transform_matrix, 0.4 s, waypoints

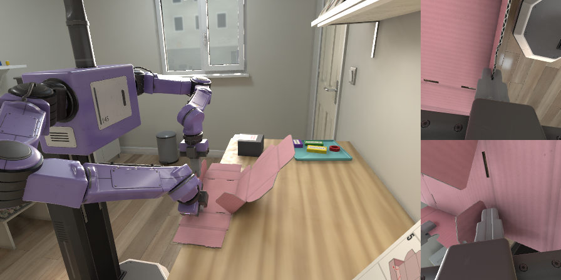R 438 -107 845, -1 64 -77, 2 -77 -64, 0. L 389 52 881, 4 0 -100, -100 -2 -4, 3. Base. Camera 658 -762 1305, -24 91 -33, 97 24 -5
right matrix: 1.000 0.018 -0.014 0.438 0.023 -0.765 0.643 -0.107 0.001 -0.644 -0.765 0.845; gripper: 0.000
left matrix: 0.018 -0.999 0.036 0.389 -1.000 -0.018 0.000 0.052 0.001 -0.036 -0.999 0.881; gripper: 0.003
base: 0.000 0.000 0.000

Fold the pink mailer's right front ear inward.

right matrix: 1.000 0.012 0.002 0.409 0.008 -0.762 0.647 -0.065 0.009 -0.647 -0.762 0.849
left matrix: 0.010 -0.999 0.032 0.389 -1.000 -0.010 -0.003 0.052 0.003 -0.032 -0.999 0.882; gripper: 0.000
base: 0.000 0.000 0.001
